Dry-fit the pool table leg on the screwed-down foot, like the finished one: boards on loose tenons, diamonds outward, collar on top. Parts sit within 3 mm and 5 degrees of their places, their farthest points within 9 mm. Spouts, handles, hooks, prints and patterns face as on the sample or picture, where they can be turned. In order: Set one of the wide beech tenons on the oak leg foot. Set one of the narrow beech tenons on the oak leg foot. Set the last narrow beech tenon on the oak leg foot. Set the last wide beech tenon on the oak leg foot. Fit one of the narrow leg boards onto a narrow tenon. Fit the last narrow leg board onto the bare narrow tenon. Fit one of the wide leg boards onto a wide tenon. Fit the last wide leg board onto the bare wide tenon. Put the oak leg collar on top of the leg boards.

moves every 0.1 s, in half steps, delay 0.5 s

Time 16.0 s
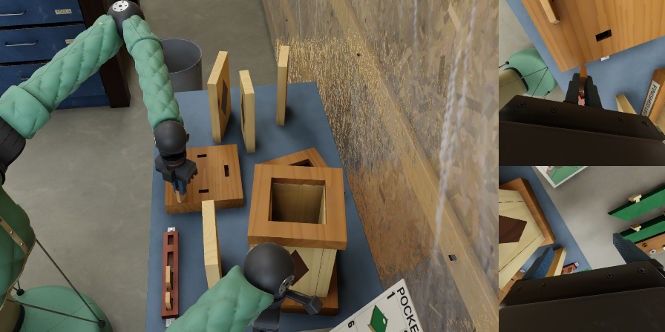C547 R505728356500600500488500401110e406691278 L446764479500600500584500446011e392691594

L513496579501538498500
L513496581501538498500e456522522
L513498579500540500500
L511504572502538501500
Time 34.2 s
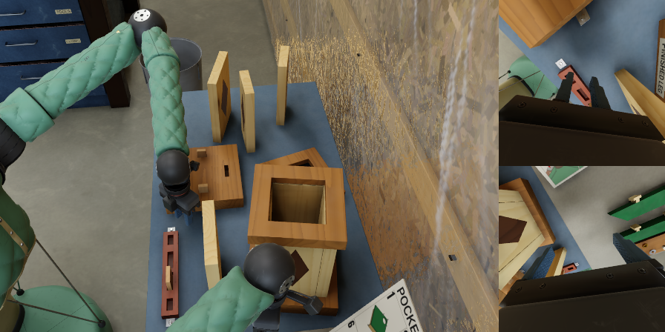C547 R505729356500600500488500401110e406691278 L448768451500600500579500438031e417686572

L483500424500460500500e543490419
L485504433500464500500e536488423
L486506442498464499500e531498434
L491512460498468499500
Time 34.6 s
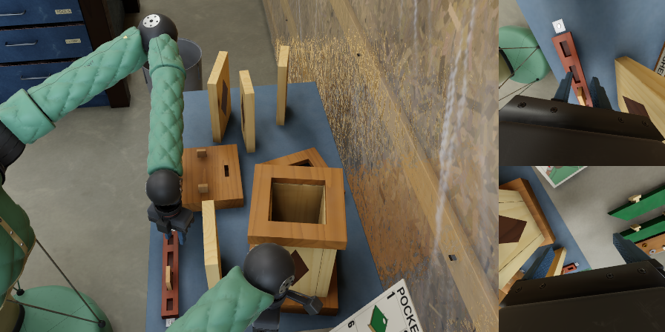C547 R505729356500600500488500401110e406691278 L444769432500600500594500467034e429681553

L496514478498476499500
L497514491500484500500
L497510497500490500500
L498504499
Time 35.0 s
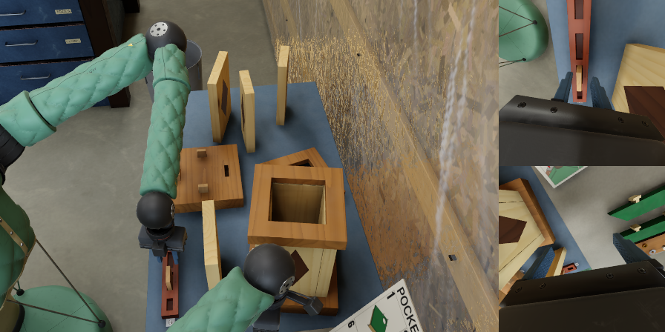C547 R505729355500600500488500401110e406691278 L441770418500600501600500492034e435678540

hold
hold
hold
hold
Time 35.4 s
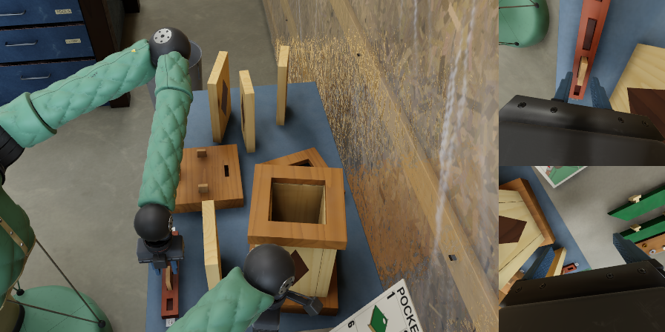C547 R505729355500600500488500401110e406691278 L440773413500600500600500508034e439679533

L499498504
L499498504500498500500
L499498504
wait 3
L498512501
